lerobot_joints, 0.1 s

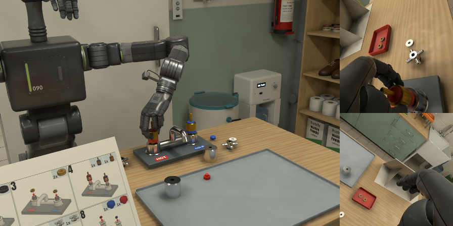R joints 139 4 -77 65 -89 106 -118, 436 39 1341, 0 0 -100, 100 0 0, 96, tips 15 -12 123, 21 106 124, 4 106 125, -13 107 122, -28 104 102. L joints 103 67 -102 104 112 -53 -34, 466 259 940, 1 1 -100, -46 89 0, 26, tips 13 -27 124, 25 -68 125, 6 -67 125, -10 -42 56, -22 -42 51. Torso joints 262. Camera 1453 -176 1402, -84 43 -34, 46 88 -4
{"right_j1.pos": 139.1, "right_j2.pos": 4.0, "right_j3.pos": -76.6, "right_j4.pos": 65.0, "right_j5.pos": -88.5, "right_j6.pos": 106.1, "right_j7.pos": -118.0, "right_grip.pos": 100, "right_thumb_x.pos": 14.9, "right_thumb_y.pos": -12.0, "right_thumb_z.pos": 123.1, "right_index_x.pos": 21.1, "right_index_y.pos": 105.6, "right_index_z.pos": 124.2, "right_middle_x.pos": 3.9, "right_middle_y.pos": 106.2, "right_middle_z.pos": 125.3, "right_ring_x.pos": -12.5, "right_ring_y.pos": 106.7, "right_ring_z.pos": 121.6, "right_little_x.pos": -28.2, "right_little_y.pos": 104.4, "right_little_z.pos": 102.2, "left_j1.pos": 103.4, "left_j2.pos": 67.0, "left_j3.pos": -102.5, "left_j4.pos": 103.8, "left_j5.pos": 111.7, "left_j6.pos": -53.2, "left_j7.pos": -33.9, "left_grip.pos": 27, "left_thumb_x.pos": 13.5, "left_thumb_y.pos": -26.7, "left_thumb_z.pos": 123.9, "left_index_x.pos": 24.7, "left_index_y.pos": -67.5, "left_index_z.pos": 125.2, "left_middle_x.pos": 6.2, "left_middle_y.pos": -67.4, "left_middle_z.pos": 125.3, "left_ring_x.pos": -10.2, "left_ring_y.pos": -41.9, "left_ring_z.pos": 56.3, "left_little_x.pos": -21.7, "left_little_y.pos": -41.6, "left_little_z.pos": 50.6, "t1.pos": 262.3}

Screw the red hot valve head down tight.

{"right_j1.pos": 139.2, "right_j2.pos": 3.9, "right_j3.pos": -76.5, "right_j4.pos": 64.9, "right_j5.pos": -88.5, "right_j6.pos": 106.2, "right_j7.pos": -118.0, "right_grip.pos": 100, "right_thumb_x.pos": 14.9, "right_thumb_y.pos": -11.9, "right_thumb_z.pos": 123.1, "right_index_x.pos": 21.1, "right_index_y.pos": 105.6, "right_index_z.pos": 124.3, "right_middle_x.pos": 3.9, "right_middle_y.pos": 106.2, "right_middle_z.pos": 125.3, "right_ring_x.pos": -12.6, "right_ring_y.pos": 106.7, "right_ring_z.pos": 121.6, "right_little_x.pos": -28.2, "right_little_y.pos": 104.3, "right_little_z.pos": 102.2, "left_j1.pos": 96.6, "left_j2.pos": 60.6, "left_j3.pos": -94.0, "left_j4.pos": 92.0, "left_j5.pos": 123.9, "left_j6.pos": -70.2, "left_j7.pos": -64.6, "left_grip.pos": 11, "left_thumb_x.pos": 17.9, "left_thumb_y.pos": -54.1, "left_thumb_z.pos": 113.9, "left_index_x.pos": 21.3, "left_index_y.pos": -52.7, "left_index_z.pos": 120.9, "left_middle_x.pos": 5.8, "left_middle_y.pos": -53.1, "left_middle_z.pos": 119.6, "left_ring_x.pos": -10.5, "left_ring_y.pos": -42.1, "left_ring_z.pos": 56.3, "left_little_x.pos": -21.0, "left_little_y.pos": -40.8, "left_little_z.pos": 51.2, "t1.pos": 261.4}
